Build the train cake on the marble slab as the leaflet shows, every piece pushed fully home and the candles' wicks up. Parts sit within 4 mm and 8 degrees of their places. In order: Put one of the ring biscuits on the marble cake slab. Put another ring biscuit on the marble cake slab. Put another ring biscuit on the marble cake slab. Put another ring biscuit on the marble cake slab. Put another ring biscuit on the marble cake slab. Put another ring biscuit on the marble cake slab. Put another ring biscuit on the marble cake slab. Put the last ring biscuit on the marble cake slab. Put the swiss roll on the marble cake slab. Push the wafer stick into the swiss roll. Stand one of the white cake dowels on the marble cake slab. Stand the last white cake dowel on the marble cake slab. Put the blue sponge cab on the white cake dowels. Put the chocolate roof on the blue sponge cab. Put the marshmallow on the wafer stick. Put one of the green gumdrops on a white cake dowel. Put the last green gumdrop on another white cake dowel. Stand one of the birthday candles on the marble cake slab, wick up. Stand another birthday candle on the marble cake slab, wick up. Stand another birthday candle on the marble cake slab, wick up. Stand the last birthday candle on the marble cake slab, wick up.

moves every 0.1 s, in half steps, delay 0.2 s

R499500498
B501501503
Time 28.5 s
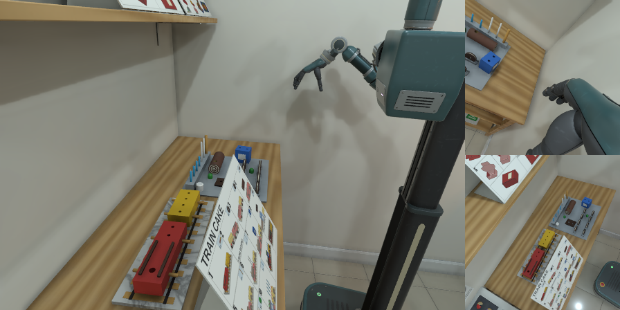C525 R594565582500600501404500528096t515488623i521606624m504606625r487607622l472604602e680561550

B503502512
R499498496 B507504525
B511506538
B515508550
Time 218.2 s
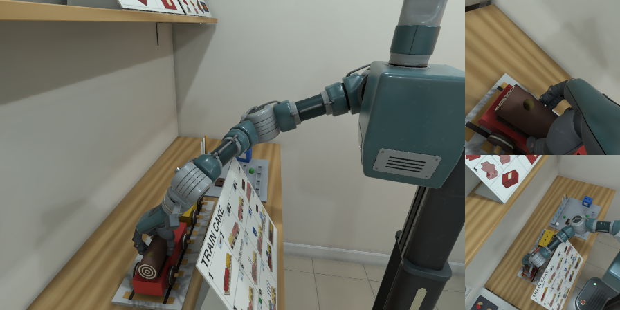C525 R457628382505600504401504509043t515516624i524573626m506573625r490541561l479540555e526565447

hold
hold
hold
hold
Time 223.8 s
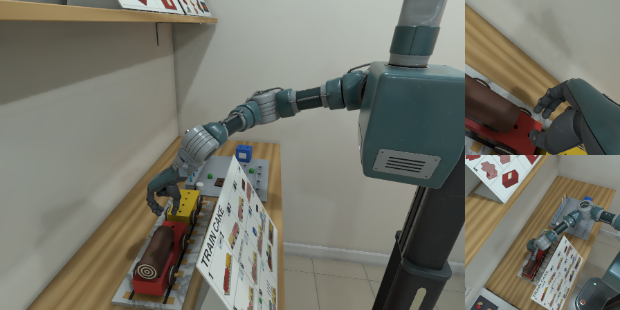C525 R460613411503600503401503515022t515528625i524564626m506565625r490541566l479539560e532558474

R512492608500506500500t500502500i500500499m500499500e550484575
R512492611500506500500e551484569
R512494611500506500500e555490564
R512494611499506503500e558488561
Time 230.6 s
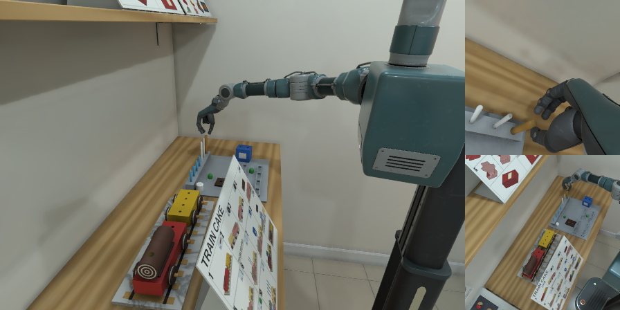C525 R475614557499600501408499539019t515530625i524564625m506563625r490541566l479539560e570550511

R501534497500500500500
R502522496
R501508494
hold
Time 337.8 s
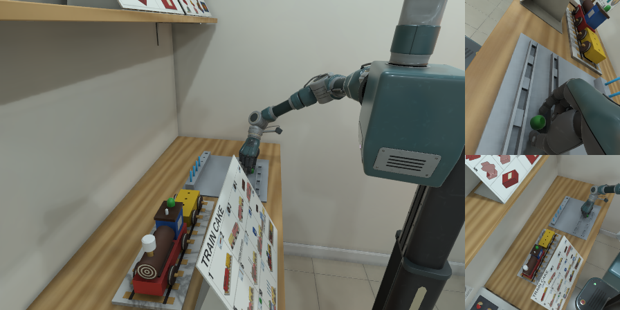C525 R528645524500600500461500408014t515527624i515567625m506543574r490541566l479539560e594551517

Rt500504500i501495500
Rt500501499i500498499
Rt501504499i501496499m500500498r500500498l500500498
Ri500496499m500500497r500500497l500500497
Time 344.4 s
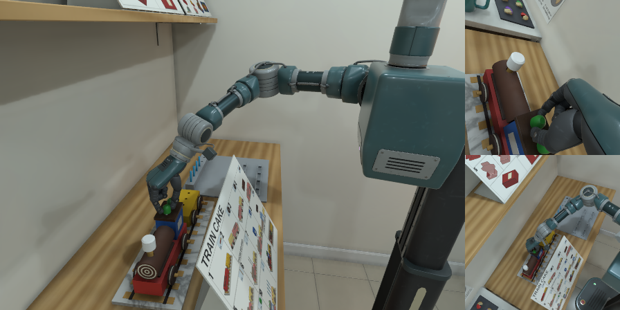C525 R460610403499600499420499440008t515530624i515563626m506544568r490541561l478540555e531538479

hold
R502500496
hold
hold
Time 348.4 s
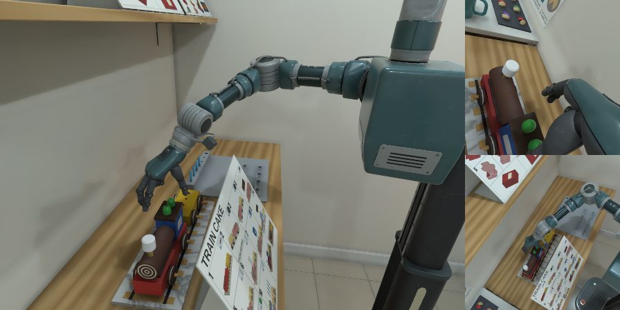C525 R460603403499600500420499440096t515488623i523606624m506604625r490540566l479539559e531533479

R503500512t500511501i500490501m500493499
R506502536500502500500t500516501i500485501m500488500
R508504568500506500500t500513501i500488500m500487501
R510506591498506501500i500490500m500487501
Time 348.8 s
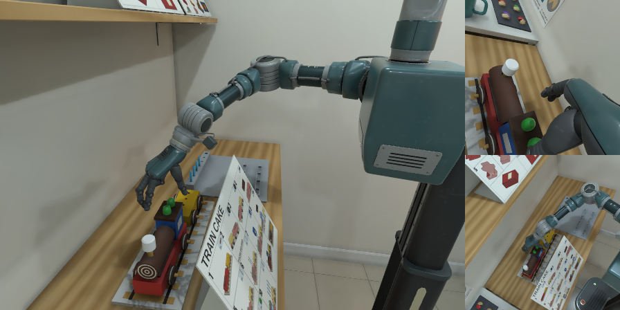C525 R460603406499600500420499441086t515496624i523595626m506598625r490540566l479539559e533533482

R511510602498506501500i500488500m500488500e545504556
R512514604499506503500t500501498i500488500m500488500e550500556
R509514603501506502500t500507499i500489500m500488500
R509516603500506500500t500509500i500488500m500488500
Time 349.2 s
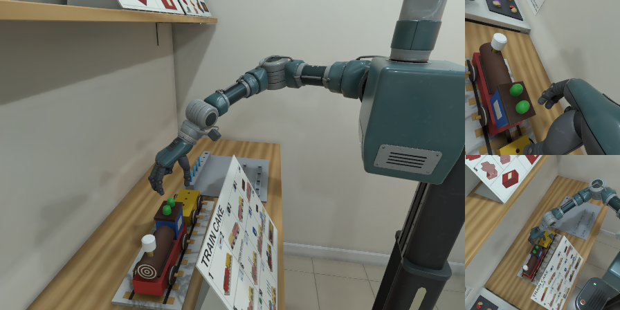C525 R462605427498600499417497444062t515505625i523580625m506582626r490540566l479539559e542534493

R510516605500508500500t500511500i500488500m500487500
R512518604498508501500t500511500i500487500m500487500
R511518602499506503500t500511500i500494500m500494500e548512534
R509520603499506503500t500511500i500495500m500495500e544514529
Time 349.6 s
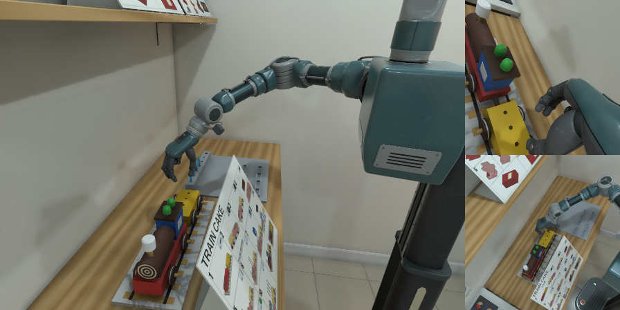C525 R464608448497600499414497449034t515517625i523565626m506566626r490540566l479539559e553536503

R509520603501506502500t500512500e545516526
R510520605500508500500t500503499i500496499m500496499e543522523
R512520604500508500500t501511497i499493498m499493497r500501498l500500498e538522519
R509520603499506503500t500504500i501500500m500500499r500501500l500500501e535526513
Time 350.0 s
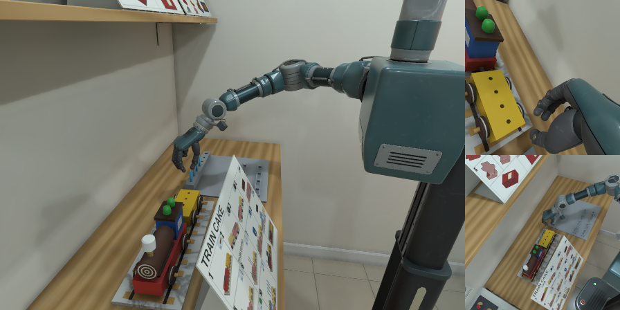C525 R466613470496600499412496452016t515529625i523560625m506561626r490540566l479539559e562539508

R511520602499506503500t501508498i500498499m500498499r500500499l500500499e525528510
R510520605499506503500t501513496i499495498m500495498r500500497l500501498e523528507
R511522602500506500500t500499500i500501500m500501500r500500501l500500501
R509520603501508502500t499494503i501505502m500504502r500500502l500500502
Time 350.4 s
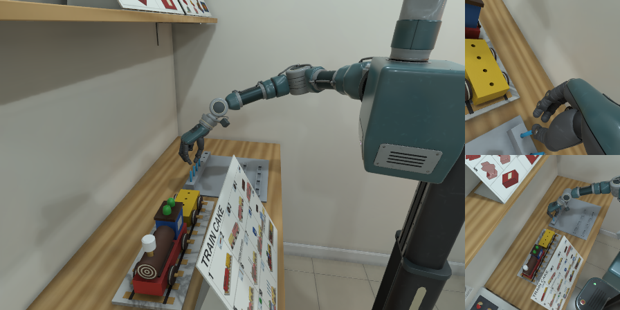C525 R468617492495600498410494456002t516539622i523555624m506556623r490540564l479539558e568544511

R508520602501508502500t499492503r500500502l500500502
R510518601499506503500
R508516587498504501500
R506514569500504500500
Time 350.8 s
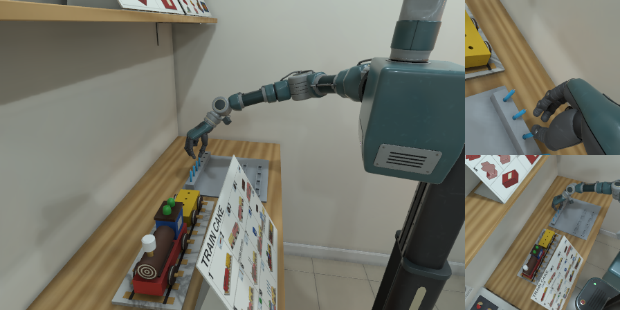C525 R469622514494600498408493461012t515534624i524560626m506560625r490540566l478539560e570550510

R504508543
hold
hold
hold
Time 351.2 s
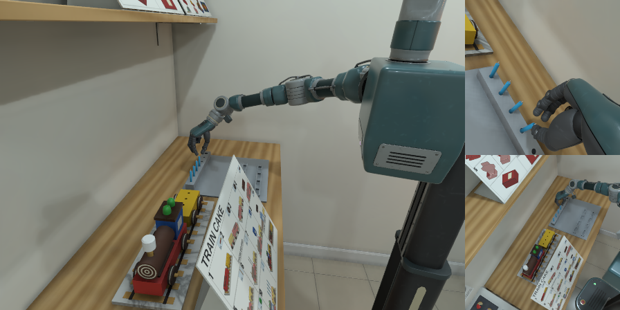C525 R470624524494600497408493462012t515534624i524560626m506560625r490540566l478539560e567553508

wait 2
R502496496
hold
R502496496
hold
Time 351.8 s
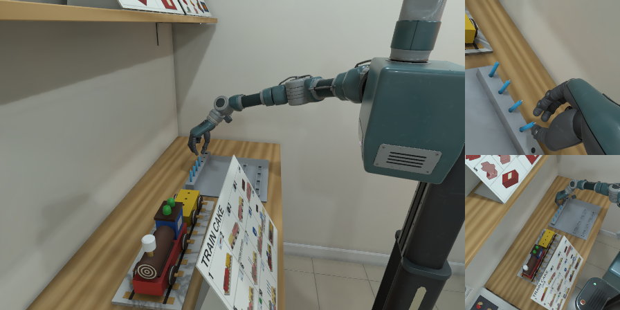C525 R470624524494600498408493463012t515534624i524560626m506560625r490540566l478539560e567553508

hold
R502510496e491502494
R502522496
R501530497
R501530497
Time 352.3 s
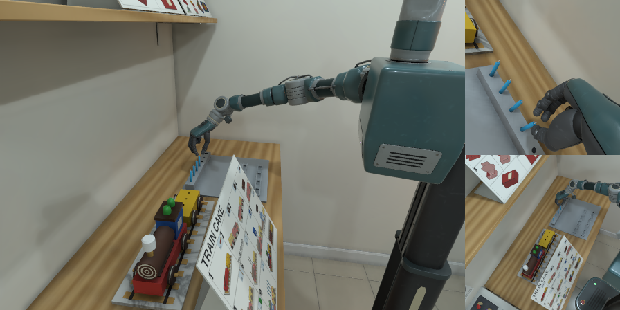C525 R470626524494600498408494462012t515534624i524560626m506560625r490540566l478539560e566553508

R502528496
R504524495501502502500
R502514496
R502504496
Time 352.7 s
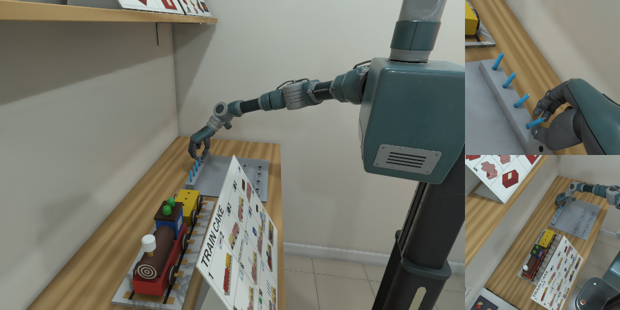C525 R470632524494600498407493463012t515534624i524560626m506560625r490540566l478539560e565557505

hold
R502500496
hold
Rt500505500i500494500m500495500
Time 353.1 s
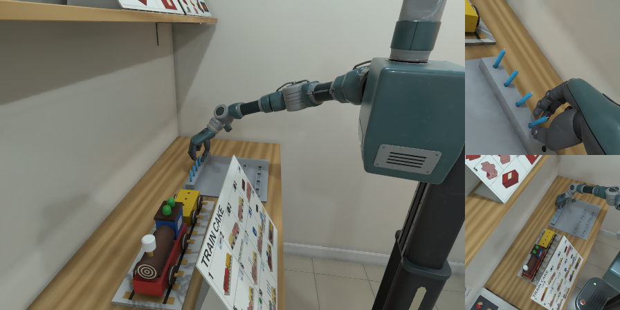C525 R470633524493600498407493463012t515534624i524560626m506560625r490540566l478539560e565558505

hold
Rt500505500i499493499m500495500
Rt500504500i499494499m500495500
Rt500501500i500497500m500497500
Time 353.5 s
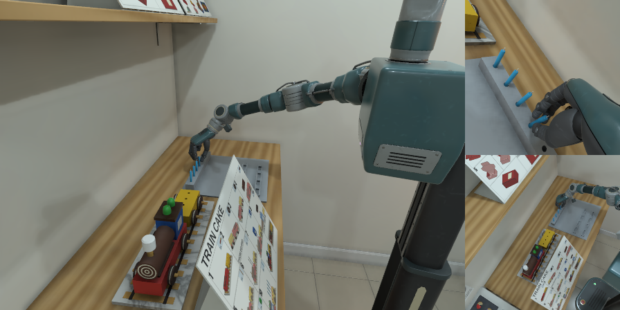C525 R470633524493600498407493463002t515538624i524554626m506555625r490540566l478539560e564558505

Rt500503499m500499499r500500499l501500499
Ri499499499r500500498l501500498
Rt500506499i499497499m500497499r500500497l500500497
hold
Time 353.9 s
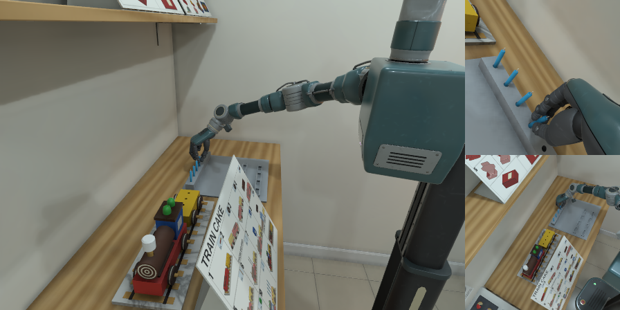C525 R470633524493600498407493463000t515538624i524552626m506554625r490540565l479539559e564558505

R502494496
R502474496
R502454496
R505442492
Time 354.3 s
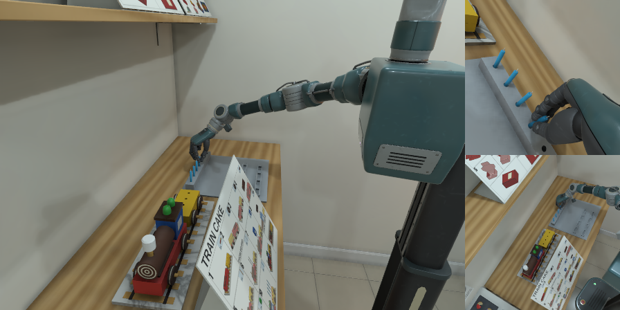C525 R470632524493600498407493463000t515539625i524552626m506554626r490540563l478539557e565557506

R508444486t501505498m500497498r500501499l501501499
R512452466e526466522
R517462444
R522474419
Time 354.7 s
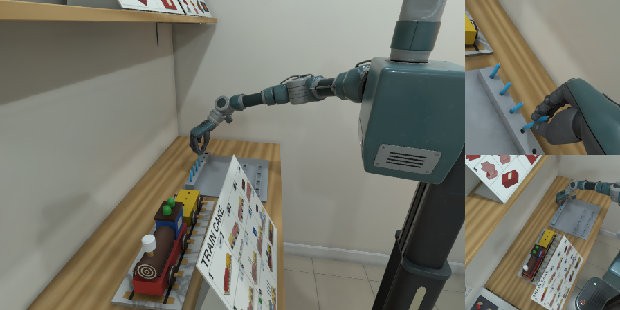C525 R471621521493600498407493463000t515539625i524552626m507553626r490541562l479540556e570550510

R525484401
R523494391
R517496389e509476506
R509498388e491474501
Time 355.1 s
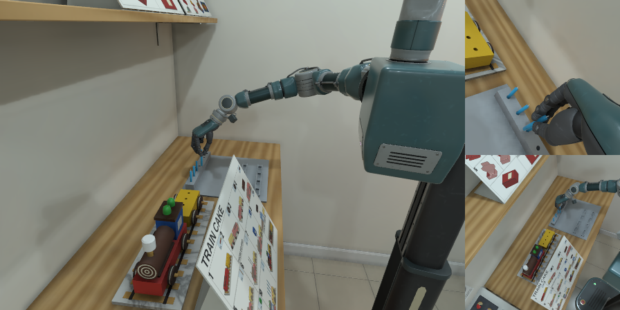C525 R475618503493600498407493463000t515539625i524552626m507553625r490541562l479540556e577544514

R502496387
R495496387
R486496388
R477496394
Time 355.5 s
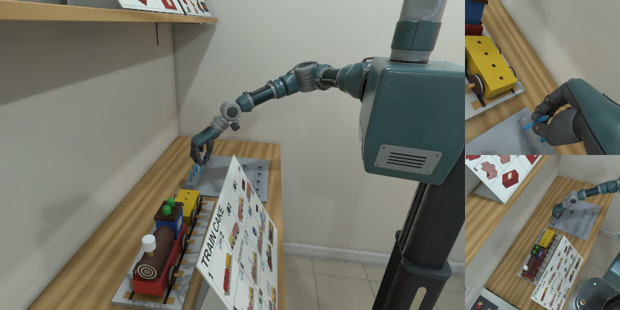C525 R475617481493600498407492463000t515539625i524552626m507553625r490541562l479540556e574540514

R469494399
R469492418
R475494438
R486500466
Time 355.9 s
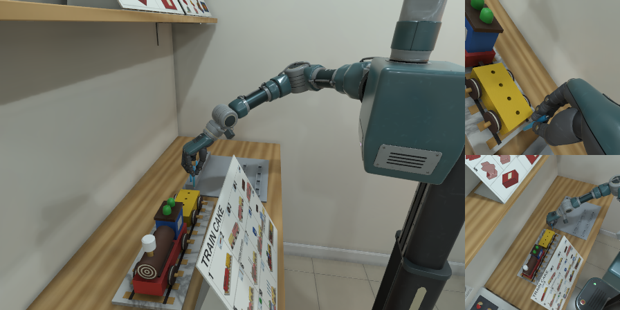C525 R469616462493600498407492463000t515539625i524552626m507553625r490541562l479540556e563541509

R496506486e488498493
hold
R502502499
hold
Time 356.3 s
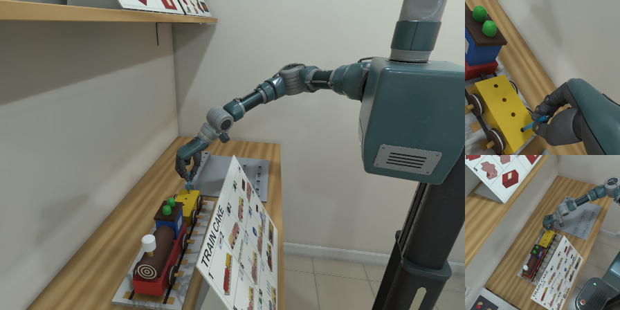C525 R467617458493600498407492463000t515539625i524552626m507553625r490541562l479540556e560541507

hold
R502498496
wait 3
R501502497497500499500
R500504500494500499500
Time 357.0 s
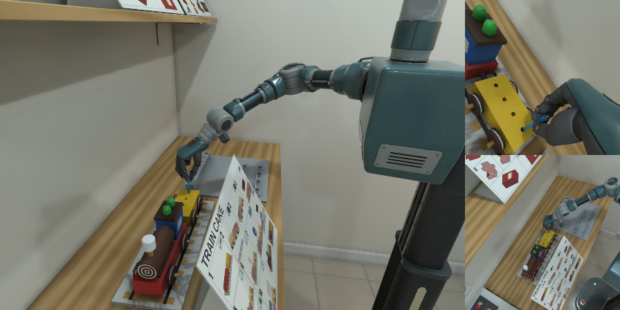C525 R467617458493600498407492463000t515539625i524552626m507553625r490541562l479540556e560541507

R502508499
R502508499
R502508496
hold
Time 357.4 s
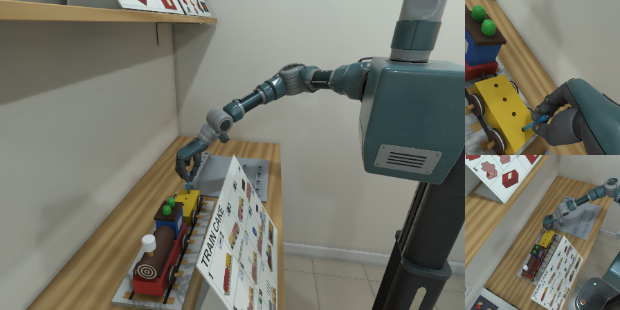C525 R467619458493600495407492463000t515539625i524552626m507553625r490541562l479540556e560542507

R502502496
hold
hold
R501498497
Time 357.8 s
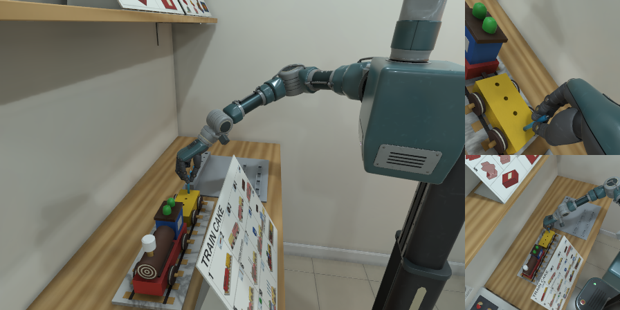C525 R467619458493600495407492463000t515539625i524552626m507553625r490541562l479540556e560543506

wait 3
R502504496499500498500
R502508496
R502514496
R501516497
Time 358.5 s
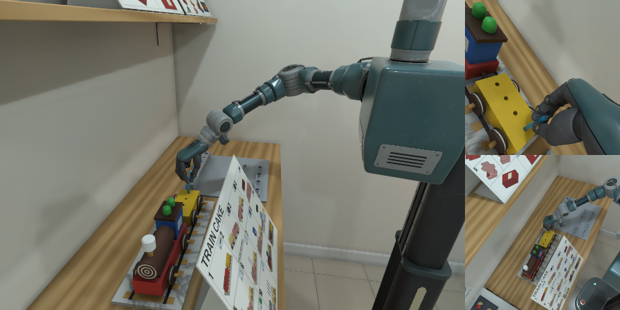C525 R467620458494600495407493463000t515539625i524552626m507553625r490541562l479540556e559543506

R501516497
R502512496
R502506496
hold
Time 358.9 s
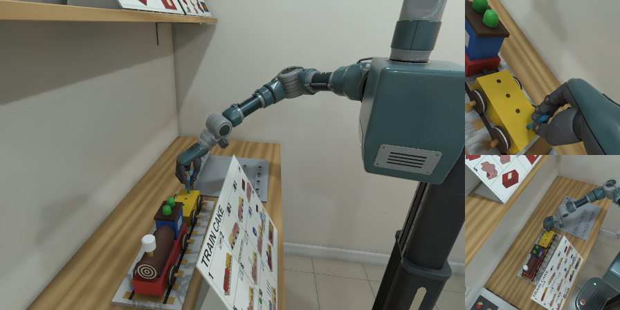C525 R467623458494600495407493463000t515539625i524552626m507553625r490541562l479540556e559545506

hold
hold
hold
R503502498
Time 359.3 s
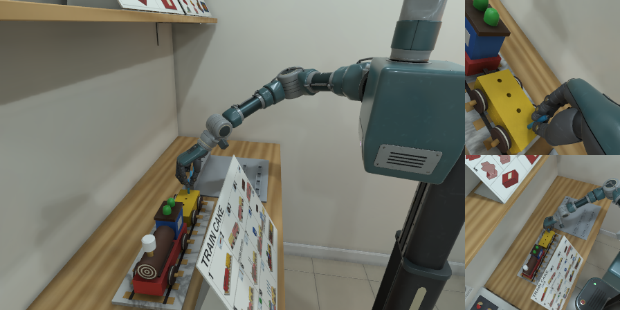C525 R467624458494600495407492463000t515539625i524552626m507553625r490541562l479540556e559545506

hold
hold
hold
Rt500503499i499498499m500498499
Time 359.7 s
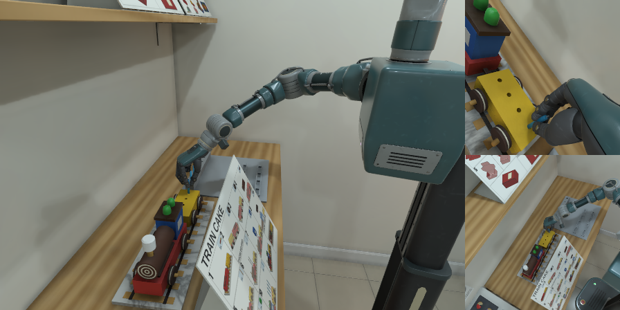C525 R467624458494600495407492463000t515539625i524552626m507553625r490541562l479540556e559545506

Rt500500499i500502500m500502500r500499502l500499501
Rt500495500i501507500m500506500r500500502l500500502
Rt500494500i501510501m500507500r500500502l500500502
Ri500508500m500506500r500500502l500500502
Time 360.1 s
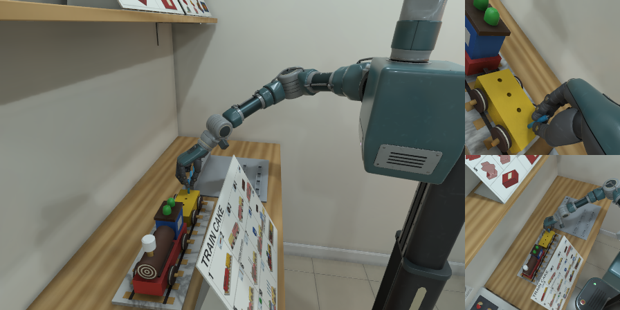C525 R467624458494600495407493463003t515538624i524554626m507556625r490541563l479540557e559545506

Ri499503499
Ri499500499m500501500r500500502
Rr500500501l500499501
hold
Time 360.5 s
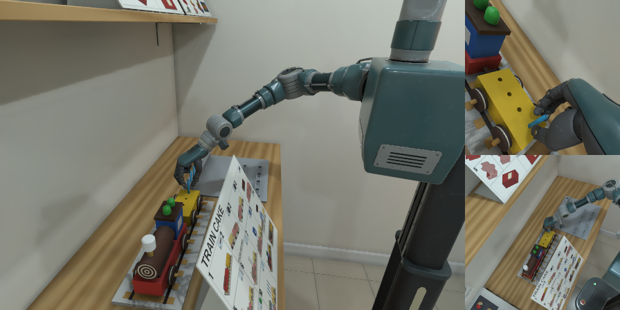C525 R467624458494600495407493463014t515533624i524561625m507561625r490541565l479540559e559545506

hold
R501478497
R501458497i500501500
R501448502t500505499i500499500m500498500r500500499l501500499
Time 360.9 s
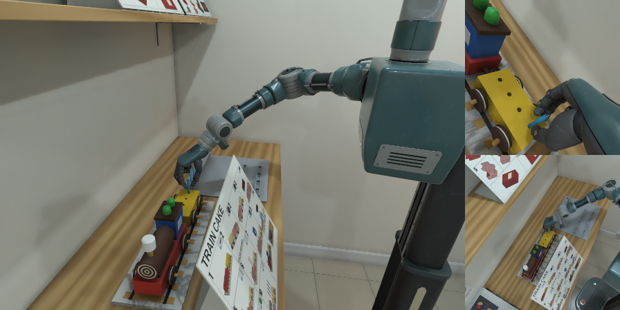C525 R467623458494600495407493463014t515533624i523561625m507561625r490541566l478539560e559544506

R503456508502498499500t500501500m500499500r500499500l501500500
R504472528502494499500t500504499m500498499
R502490548500492500500t500498500m499500500r500500501
R502506574501490502500
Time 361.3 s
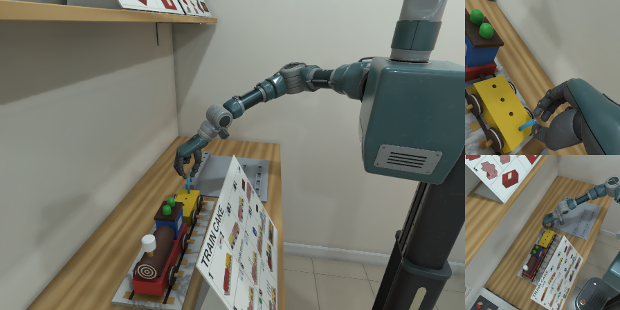C525 R467614460494600495408493462010t515535624i523560625m507560625r490540566l479539560e561540508

R503514591501488502500m500501501
R504520599503486501500e523528507
R503522602503486501500e515532502
R502522600503484501500e507536496
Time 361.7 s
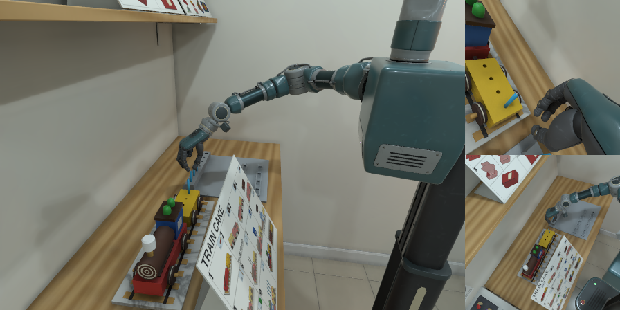C525 R468617478494600495411493455012t515533624i523560625m506561626r491540566l479539560e567544510

R503522602501484502500e499538491
R502518600501486502500
R501518594503486501500
R502514577503488501500
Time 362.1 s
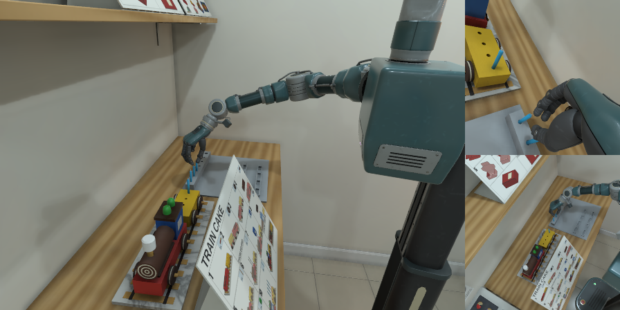C525 R468621500494600495416493446012t515533624i523560625m506561626r491540566l479539560e567550509

R502510556503490501500
R502502529
R501500509
R502498499
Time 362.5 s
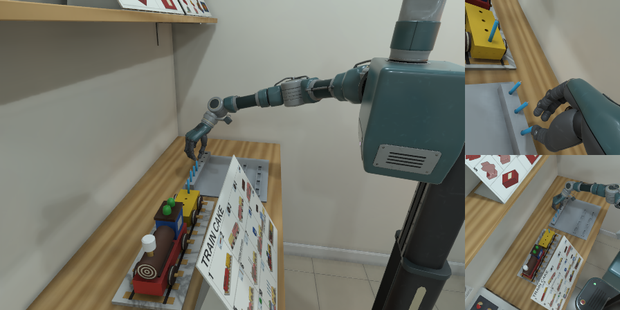C525 R468624513495600496420493440012t515533624i523560625m506561626r491540566l479539560e562554505

hold
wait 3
R502496496
hold
hold
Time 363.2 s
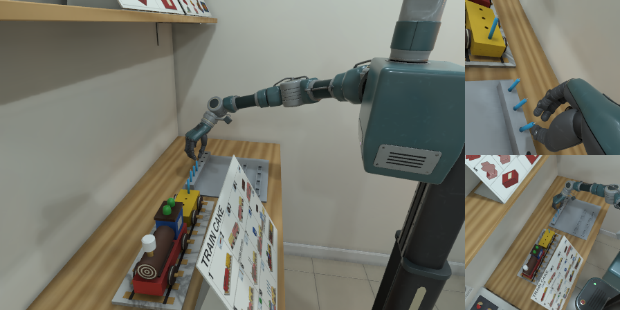C525 R468624513495600496420494440012t515533624i523560625m506561626r491540566l479539560e562554505

hold
R502510496
R504522495
R504530495
R502528496
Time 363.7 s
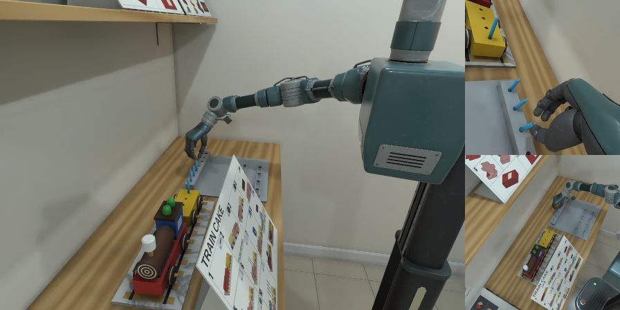C525 R468625513495600496420494440012t515533624i523560625m506561626r491540566l479539560e561555504

R503526498
R502526496
R502516496
hold
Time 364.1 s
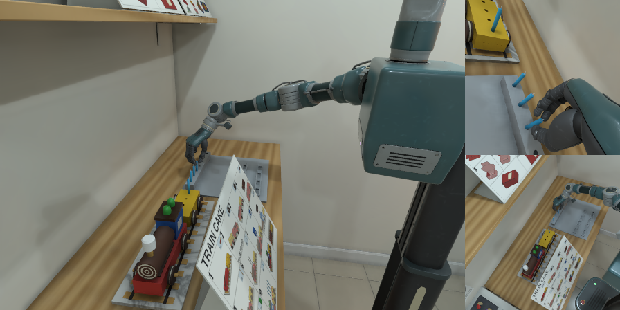C525 R469631513495600496420494440012t515533624i523560625m506561626r491540566l479539560e560558502

R502498496
hold
Rt500501500i500498500m500496499
Rt500504500i500496500m500494499
Ri500496500m500495500
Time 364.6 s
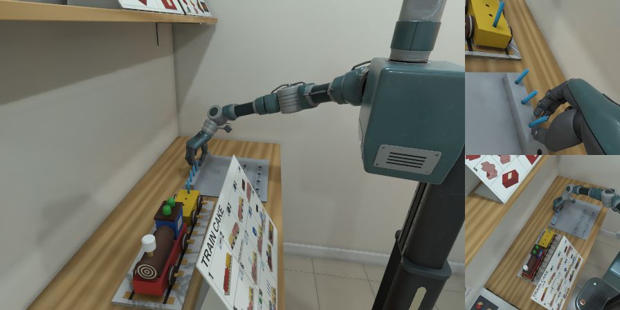C525 R469633513495600496420494440012t515533624i523560625m506560626r491540566l479539560e559559501

Rt500503500i500496500m500496500
Rt500503500i500496500m500495500
Rt500503500i500495500
Rt499500500i500499500m500500499
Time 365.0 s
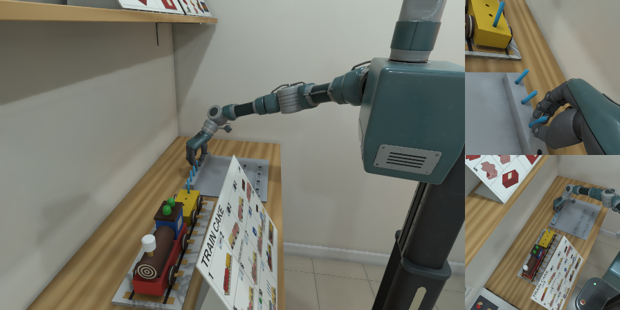C525 R469633513495600496420494440003t515537624i524555625m506554625r491540566l479539560e559559501

Rt500502499m500500499r500500498l500500499
Rt500503499r500500497l500500498
Rt501504499i500498499m500497500
Ri499497499r499500497l500500498
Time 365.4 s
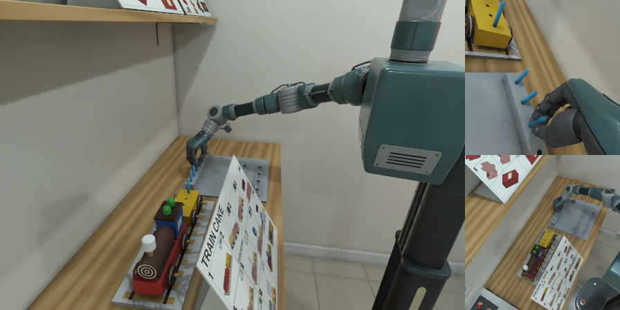C525 R468633513495600496420494440001t515538624i524554626m506553625r491540565l479539559e559559501

Rr499501498l500501498
hold
hold
R502474496
